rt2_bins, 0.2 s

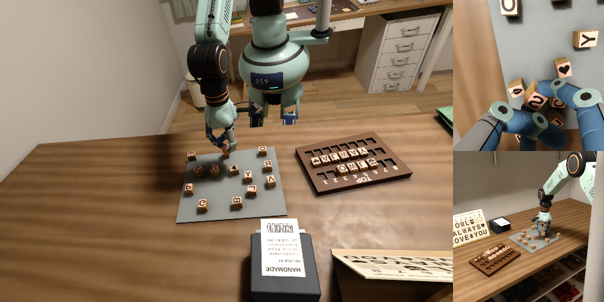R 562 -8 900, 0 0 -100, 95 -30 0, 30, tips 0 28 103, 17 10 146, -18 9 147. Camera 1024 230 1356, -65 -35 -68, -32 93 -17

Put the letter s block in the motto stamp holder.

0 121 169 132 129 127 192 229 128 128 128 128 128 128 128 128 128
